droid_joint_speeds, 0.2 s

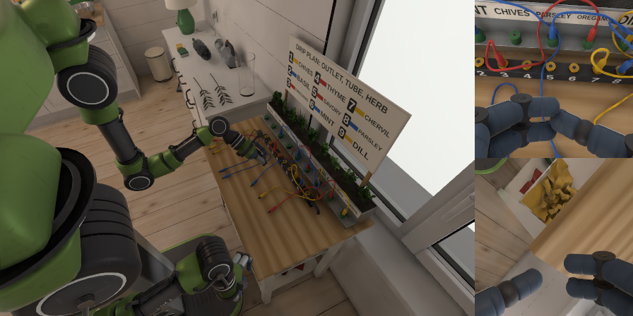R joints -6 -40 143 -18 -103 -45, 271 -211 841, 44 22 -87, 52 73 45, 18, tips 0 -18 129, 12 17 130, -12 17 131. L joints -1 -12 124 41 -77 77, 515 143 892, 65 -1 -76, -3 -100 -2, 0, tips 0 6 130, 12 -4 131, -12 -4 131. Torso joints 600. Base. Camera 243 -390 1608, 18 62 -77, 92 -38 -9

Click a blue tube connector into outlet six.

[0.00, 0.00, 0.00, 0.00, 0.00, 0.00, 0.86, 0.000, 0.000, 0.000, 0.000, 0.000, 0.000, 0.000, 0.000, 0.000, -0.13, 0.20, -0.10, -0.16, -0.39, 1.31, 1.00, 0.000, 0.000, 0.000, 0.000, 0.000, 0.000, 0.000, 0.000, 0.000, 0.000, 0.000, 0.000, 0.00]
